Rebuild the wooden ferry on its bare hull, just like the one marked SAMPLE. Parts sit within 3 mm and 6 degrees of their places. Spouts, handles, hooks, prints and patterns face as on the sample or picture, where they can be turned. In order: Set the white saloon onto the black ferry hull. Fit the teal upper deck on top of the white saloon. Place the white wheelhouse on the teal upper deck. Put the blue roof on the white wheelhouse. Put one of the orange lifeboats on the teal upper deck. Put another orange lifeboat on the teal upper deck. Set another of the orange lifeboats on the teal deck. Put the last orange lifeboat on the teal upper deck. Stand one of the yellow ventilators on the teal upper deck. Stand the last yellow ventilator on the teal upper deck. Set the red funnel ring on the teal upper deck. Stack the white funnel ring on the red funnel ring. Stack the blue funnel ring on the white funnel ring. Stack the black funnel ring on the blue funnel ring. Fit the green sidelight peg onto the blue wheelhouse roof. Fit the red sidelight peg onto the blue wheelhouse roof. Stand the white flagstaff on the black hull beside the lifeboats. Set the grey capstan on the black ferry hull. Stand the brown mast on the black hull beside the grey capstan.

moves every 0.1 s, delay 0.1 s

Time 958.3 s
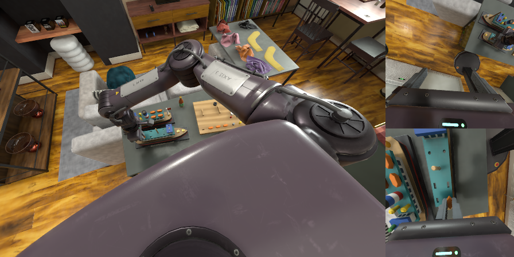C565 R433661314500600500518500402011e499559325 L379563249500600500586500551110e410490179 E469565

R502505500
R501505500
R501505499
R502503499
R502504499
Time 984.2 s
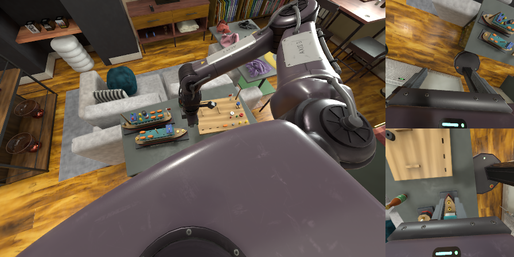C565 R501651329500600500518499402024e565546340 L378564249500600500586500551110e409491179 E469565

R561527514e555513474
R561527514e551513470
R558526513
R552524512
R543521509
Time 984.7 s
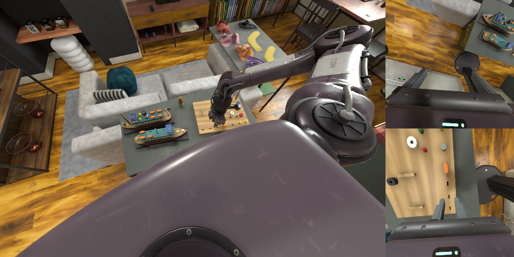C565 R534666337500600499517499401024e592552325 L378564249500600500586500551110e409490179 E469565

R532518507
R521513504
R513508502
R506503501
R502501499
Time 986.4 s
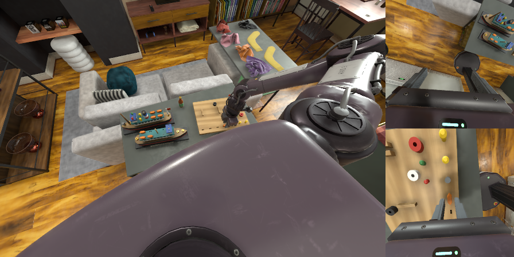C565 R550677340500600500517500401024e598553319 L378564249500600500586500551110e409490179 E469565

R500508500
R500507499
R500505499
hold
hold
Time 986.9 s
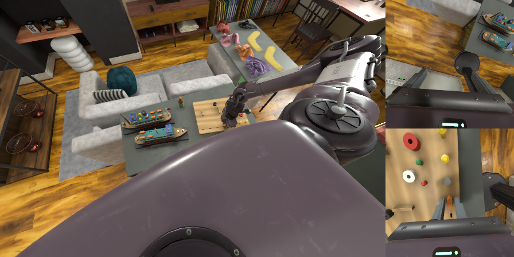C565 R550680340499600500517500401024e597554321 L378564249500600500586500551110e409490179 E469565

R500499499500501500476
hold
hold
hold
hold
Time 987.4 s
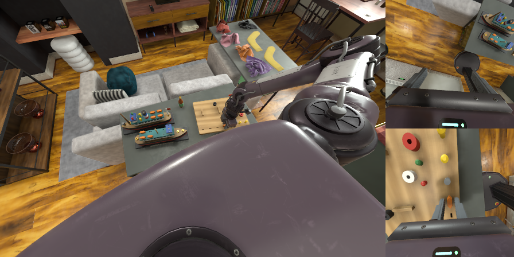C565 R550680340499600500516500401022e596554321 L378564249500600500586500551110e409490179 E469565

hold
hold
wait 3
R501495499
R500490498
R496486498
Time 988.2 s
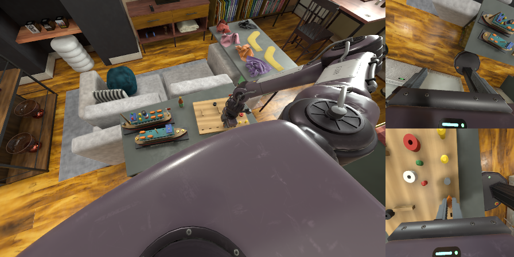C565 R550679340499600500516500401011e597554321 L378564249500600500586500551110e409490179 E469565

R490483498
R481481496
R471480495
R460478493
R451476491
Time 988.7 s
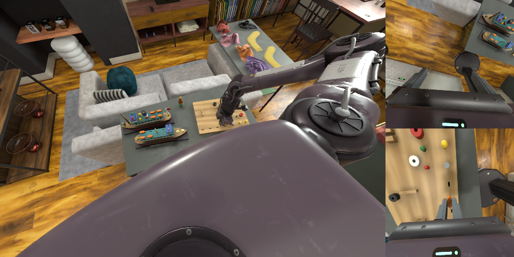C565 R539669339499600500516500401011e596553321 L378564249500600500586500551110e408490179 E469565

R444475490500499500500
R440475490
R438475489
R438475489
R438475489
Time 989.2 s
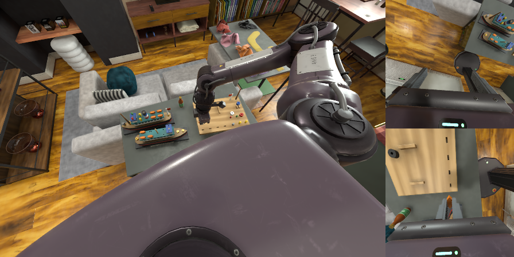C565 R507656334499600500517500402011e577554335 L378564249500600500586500551110e409490179 E469565

R438475489e438494516
R439477489e436488511
R439479489500500500500e434485505
R439484489e434482499
R440490490e436484491
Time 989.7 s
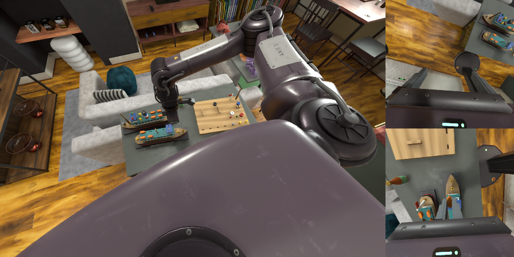C565 R470643328500600500517500401011e537547342 L379564249500600500586500551110e409490179 E469565

R443496490e441490487
R449501491e447493483
R459507493
R469514494
R480521496
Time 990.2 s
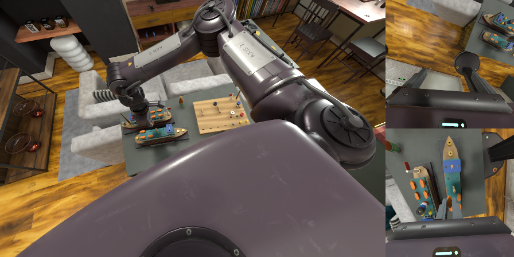C565 R445644325500600500517500401011e514543336 L379563249500600500586500551110e410490179 E469565

R488526498
R496528499
R500526500
R501517500
R502507500
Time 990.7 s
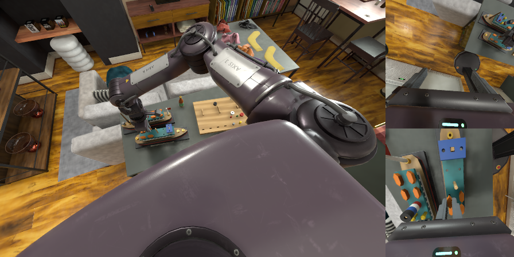C565 R440658324500600500517500401011e506553331 L379563249500600500586500551110e410490179 E469565

R502502499
hold
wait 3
R502499500
R503499500
R503499500
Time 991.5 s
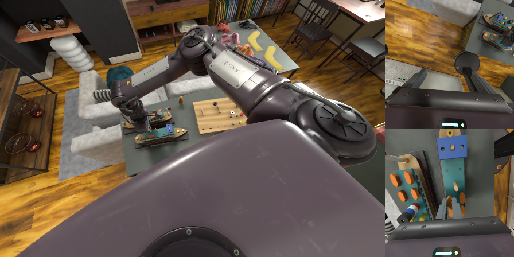C565 R440659324500600500517500401011e506554331 L379563249500600500586500551110e410490179 E469565

hold
R502499500
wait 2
R502501500500499500500
R502502500
R502503499
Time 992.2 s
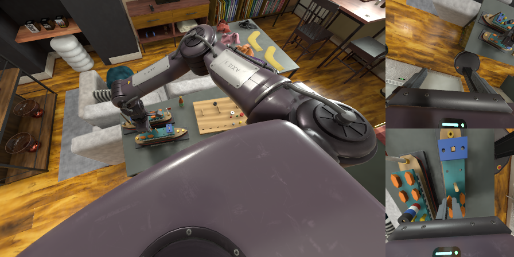C565 R441659324500600500518500402011e506554331 L379563249500600500586500551110e410490179 E469565

R501503499
R501504500
R502505500
R502505500
R502505500
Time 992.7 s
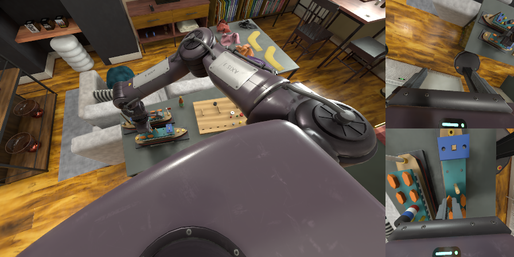C565 R441661324500600500518500402011e506556331 L379563249500600500586500551110e410490179 E469565

R501504500
hold
hold
hold
R502502499
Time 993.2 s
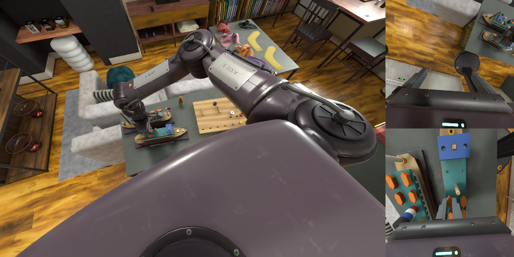C565 R440662325500600500518500402011e505556331 L379563249500600500586500551110e410490180 E469565

R502500499500500500510
R502499499500500500507
hold
hold
hold
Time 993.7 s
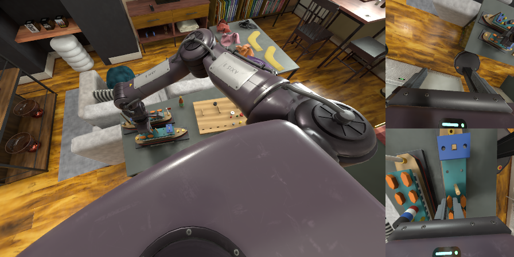C565 R441662324500600500518500402018e506556331 L379563249500600500586500551110e410490179 E469565

R501499500
hold
hold
hold
hold
hold
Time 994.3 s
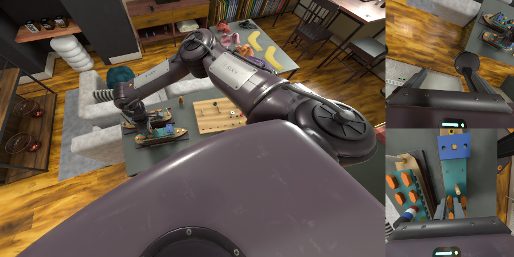C565 R441662324500600500518500402018e506556331 L379563249500600500586500551110e410490179 E469565

R502493499500500500508
R502484499
R506472501
R511464502
R520461502
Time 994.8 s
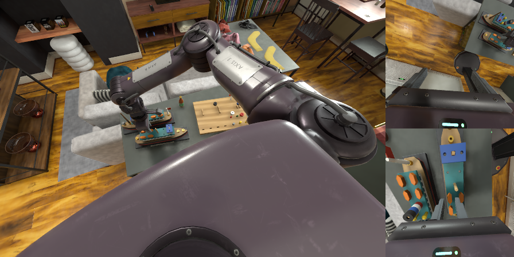C565 R442653324500600500518500402026e508552333 L379563249500600500586500551110e410490179 E469565

R530465503
R540475506
R549485508e543486514
R556493509
R559499509
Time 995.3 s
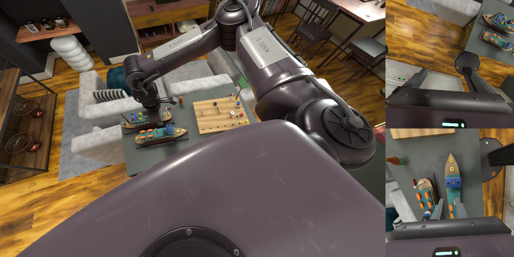C565 R462640327499600500518500402026e527543340 L379563249500600500586500551110e410490179 E469565

R561505509
R561509509
R561513508e553503495
R561516509e555504490
R561517509e556506485
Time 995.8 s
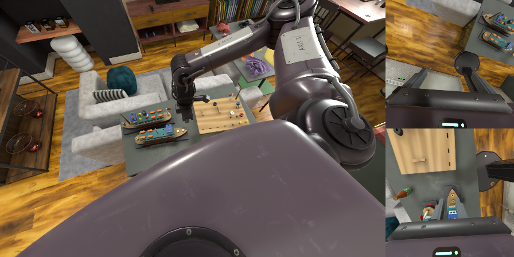C565 R495644332500600500518500402026e558543341 L378563249500600500586500551110e409490179 E469565

R561519509e554508481
R560520509e552508475
R561521509e552512469
R562520509
R561519509
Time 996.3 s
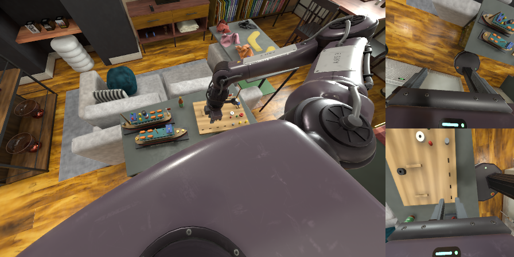C565 R528656337499600500518500402026e588548328 L378564249500600500586500551110e409490179 E469565

R560520509
R559520509
R556518508
R551516507
R541514506
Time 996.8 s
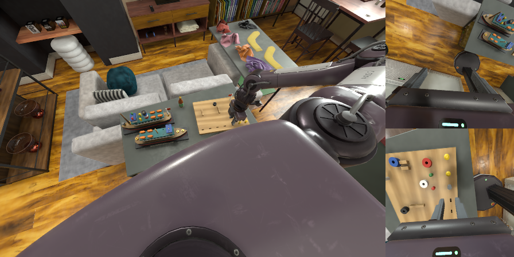C565 R560666342500600500518500402026e606550310 L378564249500600500586500551110e408490179 E469565

R532512505
R521510503
R512507501
R505503499
hold
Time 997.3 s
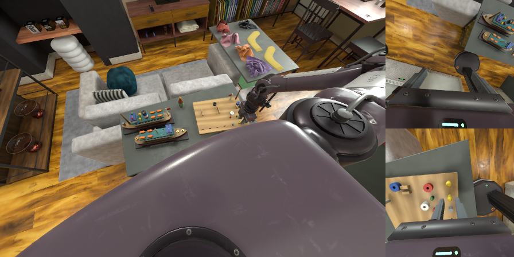C565 R573672344500600500518500402026e609549306 L378564249500600500586500551110e408490179 E469565

R500499499
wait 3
R499500499
R497500498
hold
hold
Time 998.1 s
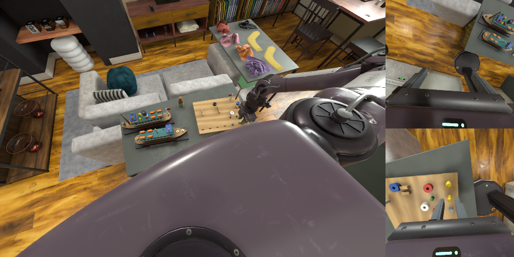C565 R573673344500600500518500402026e609550306 L378564249500600500586500551110e408490179 E469565

hold
R501502499501501500500
R501506499
R501509499
R500509499
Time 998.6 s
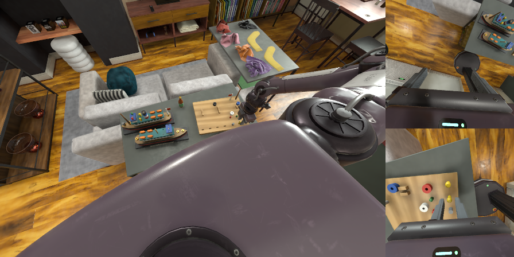C565 R573675344500600501517501401026e608550307 L378564249500600500586500551110e408490179 E469565

R500508500
R500505500
R500502498
R500500498
hold
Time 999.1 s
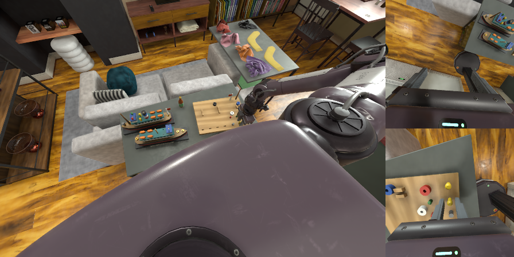C565 R573678344500600501517501401026e607550309 L378564249500600500586500551110e408490179 E469565

R500499499500500499474
hold
hold
hold
hold
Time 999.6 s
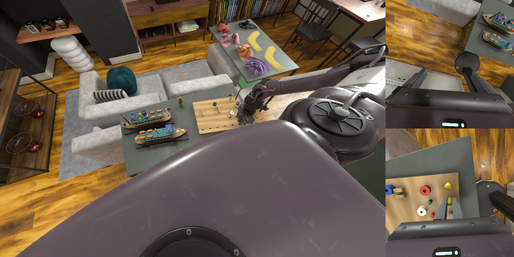C565 R573678344501600501517500401012e606551310 L378564249500600500586500551110e408490179 E469565

hold
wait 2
R500495499
R499489499
R496485498
R491484497
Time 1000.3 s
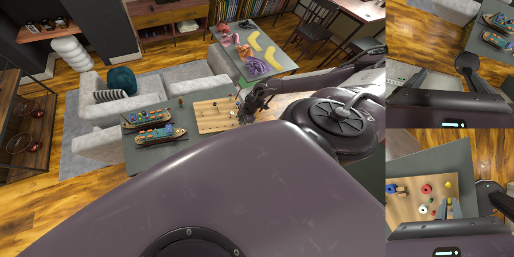C565 R573675344501600501517501401012e607550308 L378564249500600500586500551110e408490179 E469565

R482482495
R473479493
R463478490
R455478489
R448478488
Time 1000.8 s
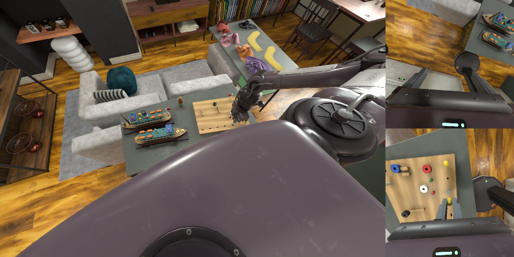C565 R558664341501600501517501401012e608549308 L378564249500600500586500551110e408490179 E469565

R444478486
R443478485
R443478486
R442478486499500501500
R443479486
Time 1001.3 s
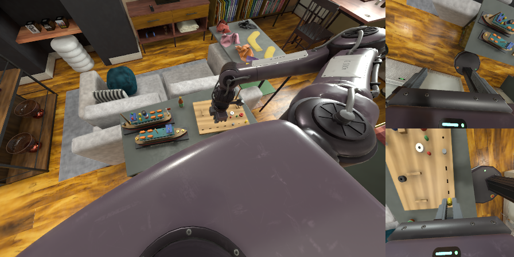C565 R524651334500600500517500402012e590551327 L378564249500600500586500551110e409490179 E469565

R444480486
R443482485
R443485485e439491525
R443487486e433482520
R443491487e434482512
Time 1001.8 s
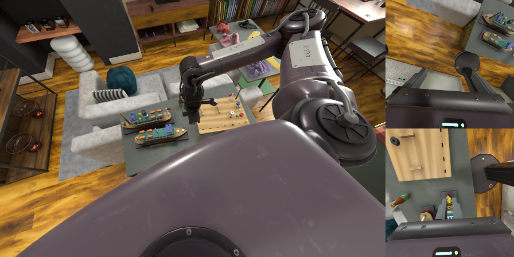C565 R496642327500600500517500401012e567549339 L378563249500600500586500551110e409490179 E469565

R444497486
R449503486500499500500
R453508488
R462517491
R471525493
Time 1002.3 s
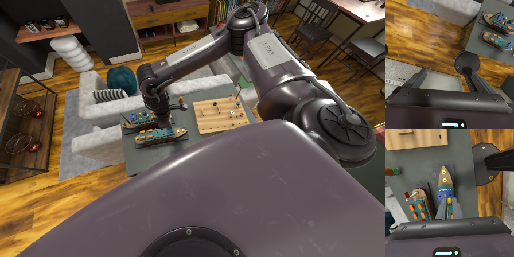C565 R467644321501600500518500402012e534547342 L379564249500600500586500551110e410490179 E469565

R481529495e476514493
R490527497
R496517499
R500508499
hold
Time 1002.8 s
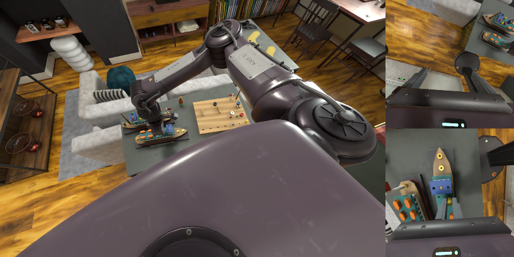C565 R459657319500600500518500402012e522555339 L379564249500600500586500551110e410490179 E469565

hold
hold
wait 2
R503499501
R504499501
R503500500
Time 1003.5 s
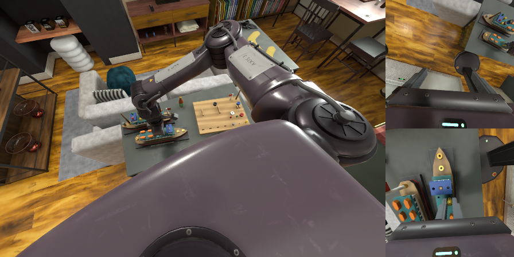C565 R459657319500600500518500402012e522555339 L379564249500600500586500551110e410490179 E469565

hold
hold
R501500499
R501502499
R502503500
R502503500
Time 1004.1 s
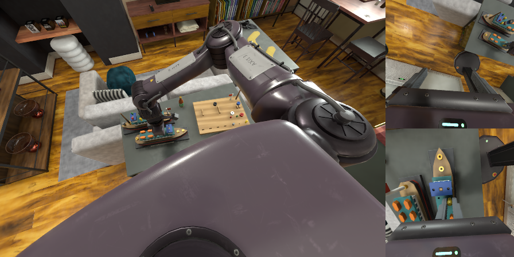C565 R460658319500600500518500402012e522555339 L379564249500600500586500551110e410490179 E469565

R501504500
R501505500
R501505500
R501505500
hold
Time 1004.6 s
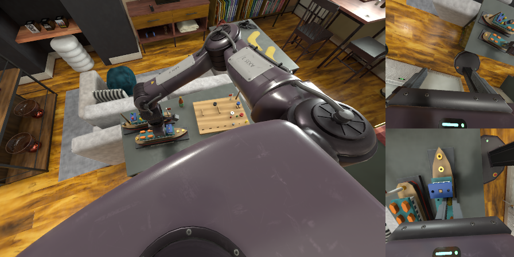C565 R460660319500600500518500402012e522557339 L379564249500600500586500551110e410490179 E469565

R501504499
hold
hold
R501502499
R501500499500501501510
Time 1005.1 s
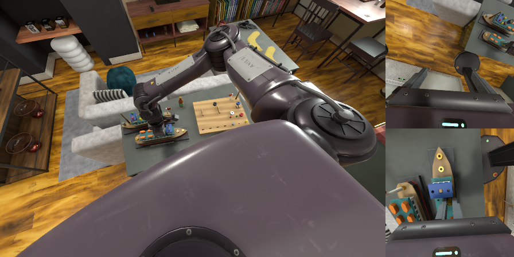C565 R459660320501600500518500402012e521557339 L378564249500600500586500551110e409490179 E469565

R501499499500501501508
hold
hold
hold
hold
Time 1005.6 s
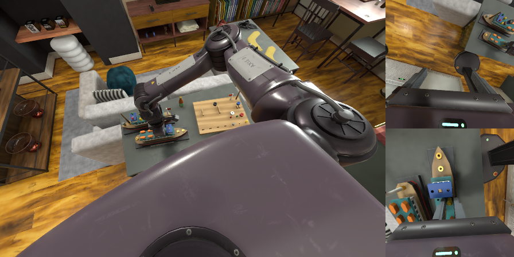C565 R459660319500600500517500401020e522557339 L379564249500600500586500551110e410490179 E469565

hold
hold
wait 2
R502494500500500500506
R503487500
R505483501
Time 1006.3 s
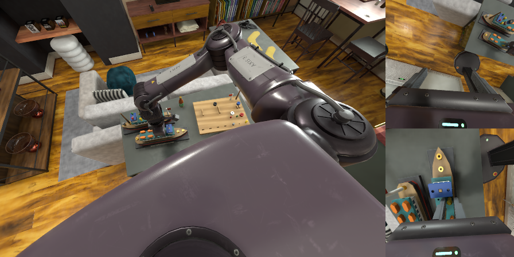C565 R460658319500600500517500401020e523556339 L379564249500600500586500551110e410490179 E469565

R510483501
R519485503
R527489506
R537495508e534492507
R546500509e539493505
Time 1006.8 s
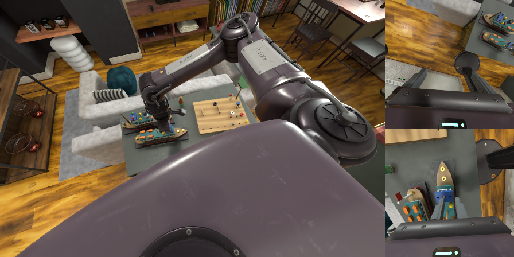C565 R469651321500600500517500401026e532552341 L379564249500600500586500551110e410490179 E469565

R552503511
R556505512
R558508512
R556510512
R557511512e551498485
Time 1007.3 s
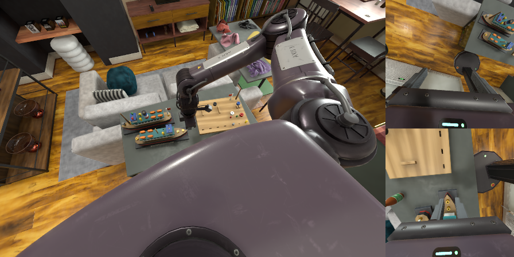C565 R501655328500600500517500401026e565550340 L378564249500600500586500551110e409490179 E469565

R557510512e550495481
R556510512
R556510511
R557510512e549504466
R558510512
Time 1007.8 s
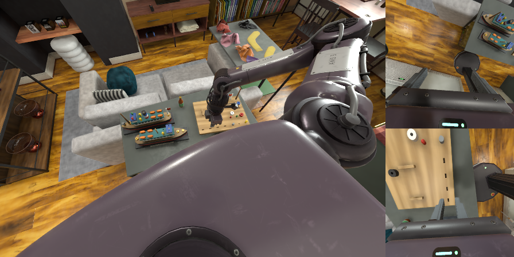C565 R528660334499600500517500401026e588549329 L378564249500600500586500551110e409490179 E469565

R557510512
R556510512
R556510512
R555510511
R552510511
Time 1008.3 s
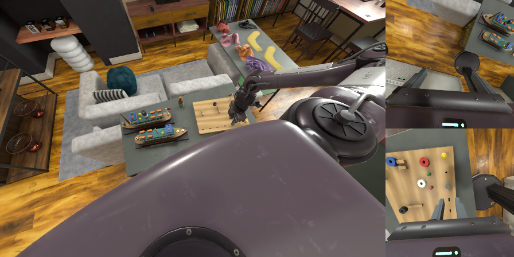C565 R560666341500600500517500401026e607550310 L378564249500600500586500551110e409490179 E469565

R547510510
R539509508
R530508506501500499500
R520506503
R511504501
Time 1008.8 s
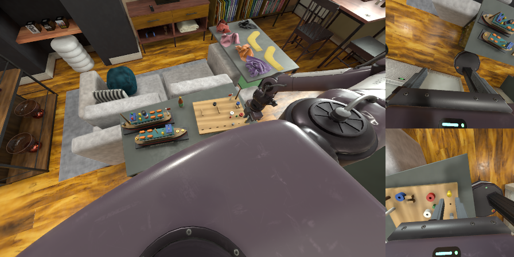C565 R581671346500600500517500401026e611549302 L378563249500600500586500551110e408490179 E469565

R505501500
hold
hold
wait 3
R498499498
hold
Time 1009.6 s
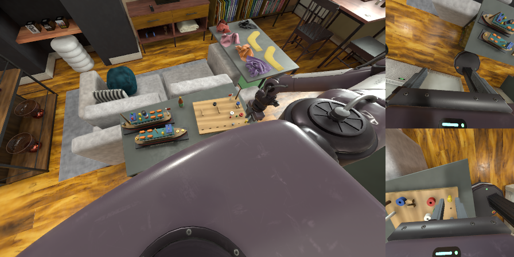C565 R583672346500600500517500401026e611549302 L378563249500600500586500551110e408490179 E469565

hold
hold
R499503499
R499507499500500501500
R499509499
